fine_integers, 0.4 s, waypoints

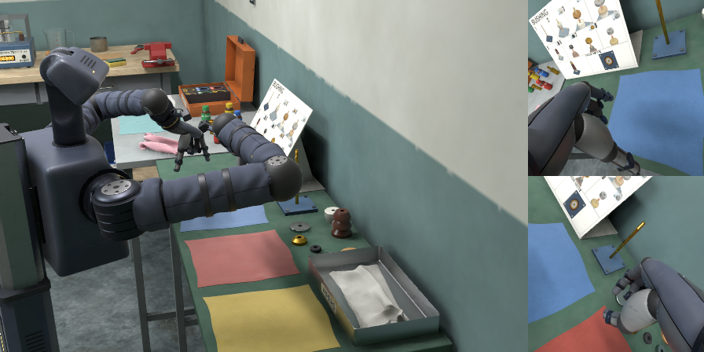R 515 -15 143, 1 5 -100, 97 25 2, 14, tips 15 27 124, 15 67 126, 7 44 74, -10 40 66, -22 39 60. L 444 185 160, -2 -6 -100, -97 -25 3, 72, tips 16 13 123, 16 -105 124, 6 -43 74, -10 -40 66, -22 -39 60. Base. Camera -376 -1438 843, 51 78 -37, 83 -55 -2
51513,-1453,14343,-19048,-24618,-742,1370,1486,2668,12430,1500,6685,12554,665,4392,7385,-971,4005,6585,-2162,3877,5956,44432,18533,16003,24348,-18910,302,7203,1551,1270,12288,1564,-10523,12391,596,-4343,7430,-1007,-4031,6639,-2151,-3871,6015,0,0,0

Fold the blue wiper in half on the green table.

51499,-1665,14297,-19042,-24608,-765,1374,1491,2658,12480,1526,6669,12550,661,4385,7387,-975,4007,6545,-2144,3873,5952,44524,18310,16014,24357,-18916,277,7160,1557,1268,12289,1553,-10551,12409,594,-4342,7419,-1017,-4045,6667,-2133,-3915,6012,-488,-8,392
